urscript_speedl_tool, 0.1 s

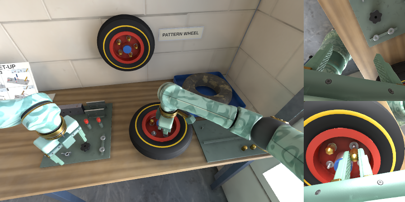R 62 548 343, 0 100 1, -30 1 -95, 17. L -276 488 225, 0 100 0, 51 0 86, 87. Base. Head -9 47. Camera 675, 0 73 68, 100 0 0

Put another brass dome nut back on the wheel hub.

speedl(in_tool([0.000, 0.000, 0.000, 0.00, 0.00, 0.00]), a=5) # right
rq_move(228) # right
speedl(in_tool([0.000, 0.000, 0.000, 0.00, 0.00, 0.00]), a=5) # left
rq_move(54) # left
set_base([0.000, 0.000, 0.00])
set_head([0.00, 0.00])
